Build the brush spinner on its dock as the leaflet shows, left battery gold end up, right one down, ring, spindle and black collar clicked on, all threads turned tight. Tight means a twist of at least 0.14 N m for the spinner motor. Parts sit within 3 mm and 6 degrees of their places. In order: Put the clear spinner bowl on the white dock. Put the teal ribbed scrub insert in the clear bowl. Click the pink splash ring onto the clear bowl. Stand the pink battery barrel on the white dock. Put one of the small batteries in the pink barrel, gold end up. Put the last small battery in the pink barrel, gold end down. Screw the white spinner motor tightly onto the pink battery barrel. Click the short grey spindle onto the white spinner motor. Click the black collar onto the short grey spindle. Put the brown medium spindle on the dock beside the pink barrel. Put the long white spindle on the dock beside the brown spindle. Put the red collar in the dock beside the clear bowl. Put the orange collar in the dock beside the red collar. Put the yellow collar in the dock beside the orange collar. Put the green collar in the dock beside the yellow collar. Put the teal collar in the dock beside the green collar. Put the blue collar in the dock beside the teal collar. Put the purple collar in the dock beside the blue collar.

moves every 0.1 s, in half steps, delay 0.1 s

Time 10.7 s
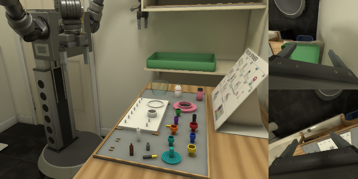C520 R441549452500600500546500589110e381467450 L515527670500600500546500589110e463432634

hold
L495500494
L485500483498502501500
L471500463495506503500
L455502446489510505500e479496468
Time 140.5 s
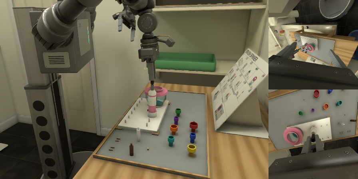C520 R517563449508600497470500405015e483474401 L488529551493580441553553566110e457432561

R500514500
R500518500e505504502
R501522497
R501524497
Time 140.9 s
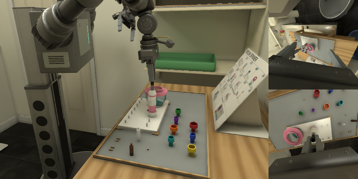C520 R517563449509600497470500405015e484473401 L487529551493580441553553566110e458431561

hold
hold
hold
R500518496
R500510496
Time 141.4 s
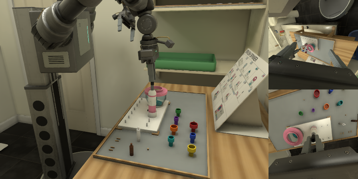C520 R517563449509600497470500405015e484473401 L487529551493580441553553566110e458431561

R501504497
R499496498
R500490500
R498484501
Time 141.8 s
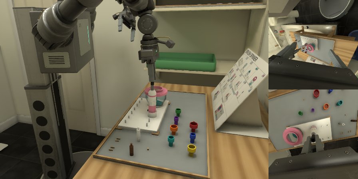C520 R517563449508600498470500405015e483473401 L488529551493580441553553566110e457432561

hold
hold
R500498500
hold
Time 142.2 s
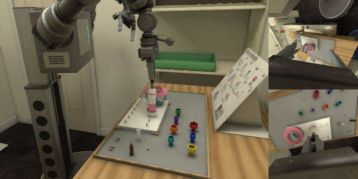C520 R517561449509600497470500405015e483472401 L488529551493580441553553566110e457431561

hold
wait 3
R500504500
R500508500
R500512500
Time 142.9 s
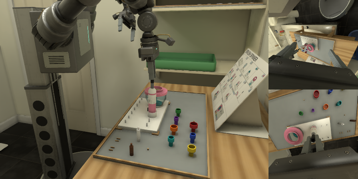C520 R517562449508600497470500405015e483473401 L488529551493580441553553566110e457431561

R500510500
hold
R498500501500500500510
R498500501500500500507
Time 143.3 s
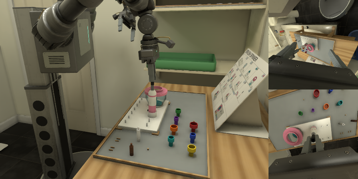C520 R517563449508600497470500405015e483473401 L488529551493580441553553566110e457431561

hold
hold
hold
hold
R500486500
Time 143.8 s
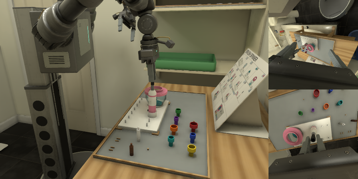C520 R517563449508600497470500405022e483474401 L488529551493580441553553566110e457431561

R499470498
R496446493
R491430482500500500511e462460490
R483426457499500498500e437452478
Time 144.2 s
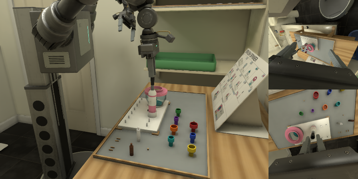C520 R517554448508600498470500405022e479469400 L488529551493580441553553566110e457431561

R474442430e422460461
R463472400499500498500e413492434
R458498380499500498500
R454528373
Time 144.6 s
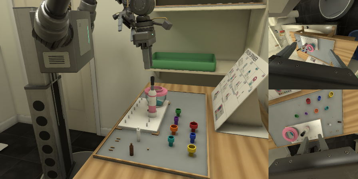C520 R511547430510599497470500405033e463466388 L487529551493580441553554566110e458431561

R456548377499500498500
R459568386
R461582394496500497500e433588433
R464594402496500497500e438594444
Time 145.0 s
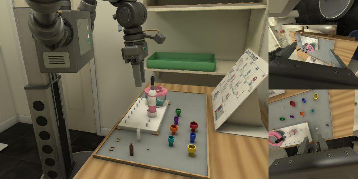C520 R503559408511599497470501404033e448482372 L488529551493580441553553566110e458431561

R468600409
R472604422
R478602437
R485594461498500496500e471568483
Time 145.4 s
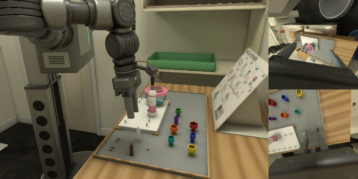C520 R497579392512599497471501404033e438500364 L488529551493580441553553566110e457431561

R492582479e483556488
R496562493e498540496
R501544497e507522501
R502526499e502512499
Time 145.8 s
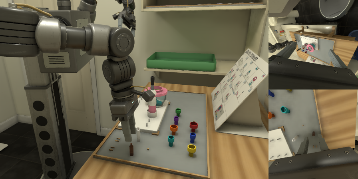C520 R496592389513599496471500404033e437508363 L488529551493580441553553566110e457431561

R500516500e503508501
Re500508500
hold
hold
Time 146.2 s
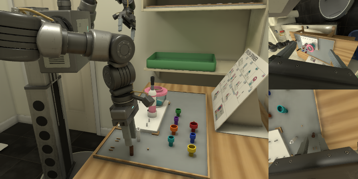C520 R496594389514599496470500404033e437510362 L488529551493580441553553566110e458431561

R501500502
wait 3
R500518500
R500536500
R500542500e510514502
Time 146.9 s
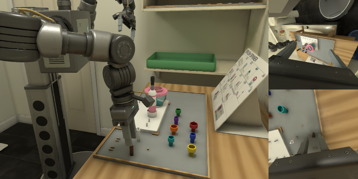C520 R496596389513599496470500404033e438510363 L488529551493580441553553566110e458431561

R500536500e507518501
R500526500e504516500
R498520501e502514499
R500512500e503508501
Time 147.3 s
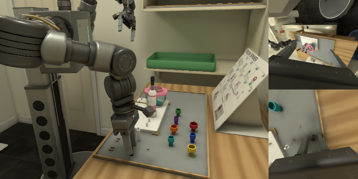C520 R496603389513599496470500404033e439513363 L488529551493580441553553566110e458431561

hold
hold
R498498501500500500475
hold
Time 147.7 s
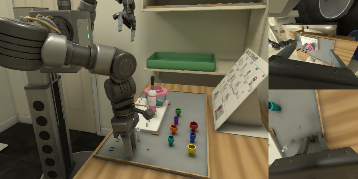C520 R496604389513599496471500404033e439513363 L488529551493580441553553566110e458431561

hold
hold
hold
hold
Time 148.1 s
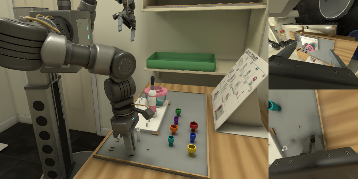C520 R496604389513599496470500404012e439513363 L488529551493580441553553566110e458431561

R500500500500500500495
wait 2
R500490500
R502476504
R510460511500494500500
R522448522498484501500
R542446544498470501500
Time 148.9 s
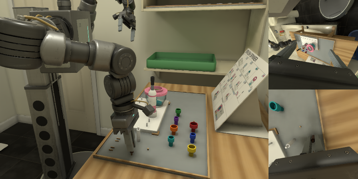C520 R497599390514599496473500404012e440512363 L488529551493580441553553566110e458431561

R559450564499458503500
R566460583501450502500e591458535
R564466598501444502500e594458540
R550474609500440500500e589464543
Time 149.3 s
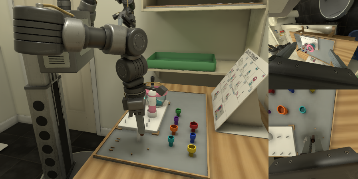C520 R508590403513599500501499400012e456504369 L488529551493580441553553566110e457431561

R531482616502440499500e580472545
R512492614502446499500
R504498607502454499500
R497506584502464499500
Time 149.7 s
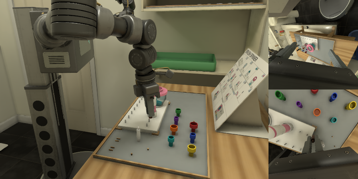C520 R514587425512599505539500408012e471500378 L488529551493580441553553566110e457431561

R496514560502474499500
R497520530502484499500
R497524513
R499520503500498500500
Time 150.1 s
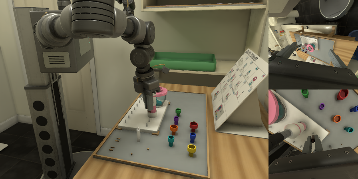C520 R513590436512599507554500416012e476501382 L488529551493580441553553566110e457431561

R500512500
R500506500
hold
hold
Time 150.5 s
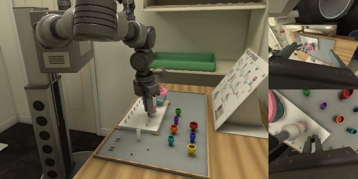C520 R513592436512599507554500416012e477502382 L488529551493580441553553566110e457431561

hold
hold
R500508500
R500516500
R500520500
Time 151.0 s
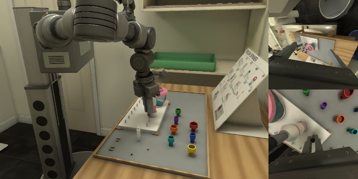C520 R513594436512599507554500416012e477503382 L488529551493580441553553566110e457431561

R502518499
R500516500
R500516500
hold
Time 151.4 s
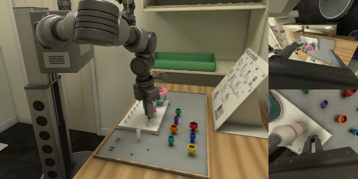C520 R513597436512599507554500416012e478505382 L488529551493580441553553566110e457431561

hold
hold
R500504500
R500510500
R500514500
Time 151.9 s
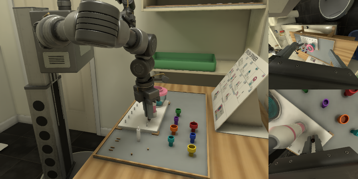C520 R513598436512599507554500416012e478506382 L488529551493580441553553566110e457431561

R500512500
R500508500
R500502500500500500510
R500500500500500500508
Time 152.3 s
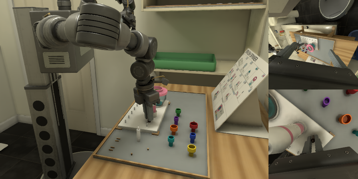C520 R513600436512599507554500416012e478507382 L488529551493580441553553566110e457431561

hold
hold
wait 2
R500486500e497486499
R499470498e496476500
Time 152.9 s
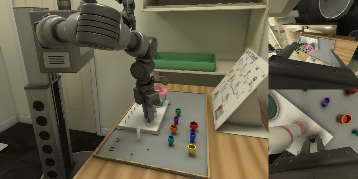C520 R513600436512599507554500416020e478507382 L488529551493580441553553566110e457431561

R496446491e482464491
R490430480500500500513
R479430454
R469440428
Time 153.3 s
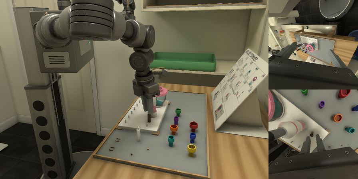C520 R512588432512599507554500416022e472500379 L488529551493580441553554566110e458431561

R459464404
R457488396
R463514409
R473526433
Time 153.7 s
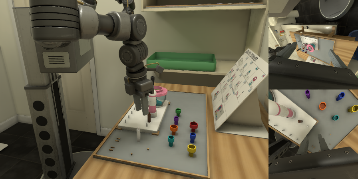C520 R504584413512599508554500416033e453503368 L487529551493580441553553566110e458431561

R486532462
R495532485
R498526496
R498516501
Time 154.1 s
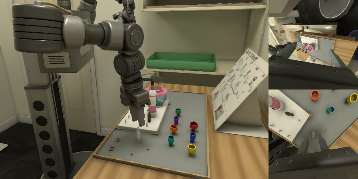C520 R502590408511599508554500416033e449507366 L488529551493580441553553566110e457431561

R500506500
R500502500
hold
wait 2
R500516500e503498501
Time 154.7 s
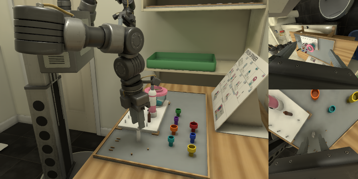C520 R502591408512599507554500416033e449507366 L488529551493580441553553566110e457431561

R500534500
R501546502
R501546502
R500538500
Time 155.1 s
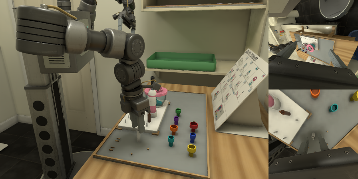C520 R502597408511599507554500416033e451509366 L488529551493580441553553566110e457432561

R500530500
R498522501
R498518501
R500510500
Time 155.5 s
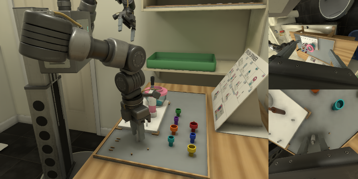C520 R502603408511599507554500416033e452511367 L488529551493580441553553566110e457432561

hold
hold
R500498500500500500475
hold
hold
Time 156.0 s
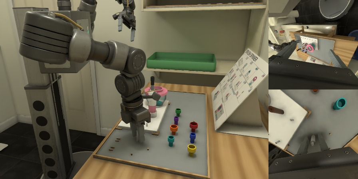C520 R502604408512599507554500416032e452511367 L488529551493580441553553566110e457432561

hold
hold
hold
hold
R500500500500500500495
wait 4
R501488502
R502472504
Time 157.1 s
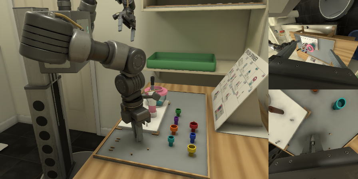C520 R502604408511599507554500416012e452511367 L488529551493580441553553566110e457432561

R505448515
R513432531
R524430557e544454521
R532442573
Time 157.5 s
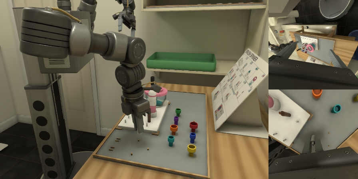C520 R504594412512599508554500416012e455506368 L487529551493580441553553566110e457432561

R535466574
R529492564
R519514542
R508522521
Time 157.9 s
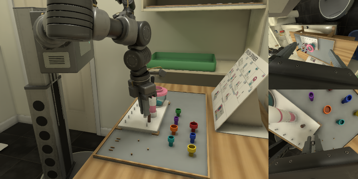C520 R510588426511599507554500416012e467501376 L488529551493580441553553566110e457432561

R502522508
R501514502
hold
R500502500
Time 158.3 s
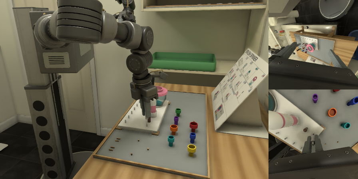C520 R510592427511599507554500416012e469503376 L488529551493580441553553566110e457432561

hold
hold
hold
R500508500
R500516500
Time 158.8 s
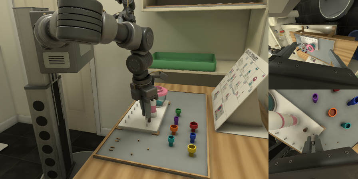C520 R510593427512599507554500416012e469503376 L488529551493580441553553566110e457432561

R500520500
R500518500
R500516500
R500514500
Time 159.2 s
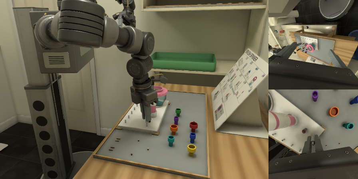C520 R511596427511599507554500416012e470505376 L488529551493580441553553566110e457432561

R500510500
hold
hold
hold
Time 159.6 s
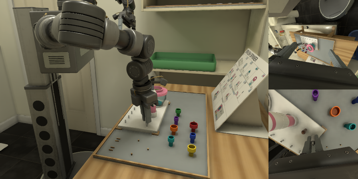C520 R511598427512599508554500416012e470506376 L488529551493580441553553566110e457432561

hold
R499504498
R499510498
R500514500
R500512500
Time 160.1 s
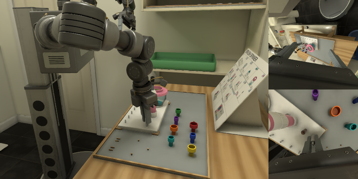C520 R511599427512599508554500416012e470507376 L488529551493580441553553566110e457432561

R500508500
R500502500500500500510
R500500500500500500508
hold
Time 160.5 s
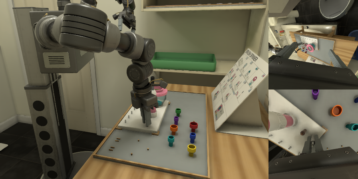C520 R511600427511599508554500416016e470507376 L488529551493580441553553566110e457432561

hold
hold
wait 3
R500488500
R500472500
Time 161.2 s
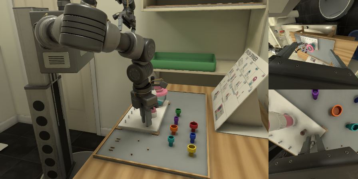C520 R511600427511599508554500416020e470507376 L488529551493580441553553566110e457432561

R500446500e490466498
R503426501500502500500
R521420498498508501500
R549428496499514503530
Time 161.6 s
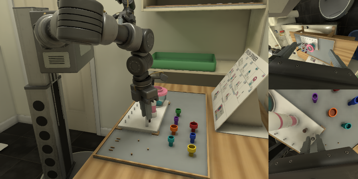C520 R511589427512599508553500415020e469500376 L488529551493580441553553566110e458431561

R583456492499518503500
R611482489499522503500
R623510488497524504500e575494561
R626526488497526504500e579502568
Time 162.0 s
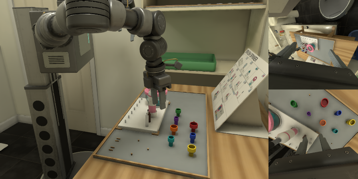C520 R528581426511599506542501409050e479496385 L488529551493580441553553566110e457431561

R617538488497526504500
R605544490498522501500
R581546491498516501500
R555544493497512499500
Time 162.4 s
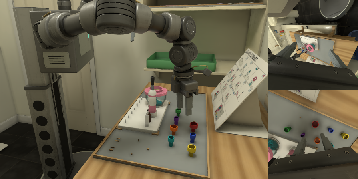C520 R550588424508600503527501404050e492501398 L488529551493580441553553566110e457431561

R529540495497508499500
R510534497
R502524499
R500516500
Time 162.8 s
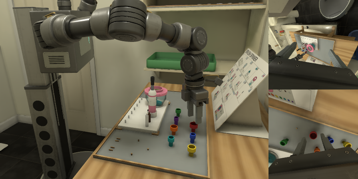C520 R555596423508600502522500403050e496505402 L488529551493580441553553566110e457431561

R500508500
hold
hold
hold
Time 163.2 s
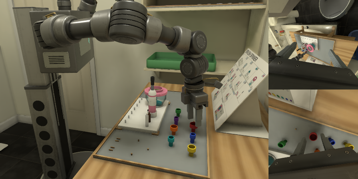C520 R555597423509600501522499403050e496506402 L488529551493580441553553566110e457431561

hold
R500512500
R500526500
R498532501
R498526501
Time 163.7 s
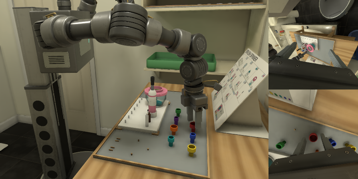C520 R555601423509600502523500403050e496508402 L488529551493580441553553566110e457431561

hold
R500504500
hold
R500500500500502500473
hold
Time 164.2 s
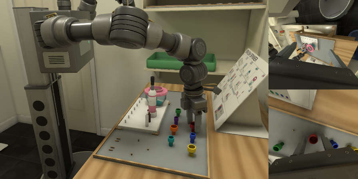C520 R555603423509600502522500403050e496509402 L488529551493580441553553566110e457431561

hold
hold
hold
hold
